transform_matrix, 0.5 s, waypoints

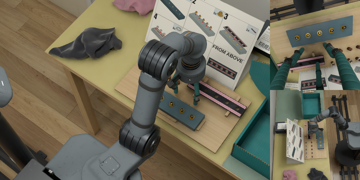R 518 -10 916, 0 0 -100, -51 86 0, 83. Camera -179 -441 2362, 35 36 -86, 60 -79 -8
matrix: -0.863 -0.506 -0.001 0.518 -0.506 0.863 0.003 -0.010 -0.001 0.003 -1.000 0.916; gripper: 0.083

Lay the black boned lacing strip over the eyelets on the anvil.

matrix: -0.864 -0.504 0.005 0.561 -0.504 0.864 -0.001 -0.090 -0.004 -0.003 -1.000 0.908; gripper: 0.089
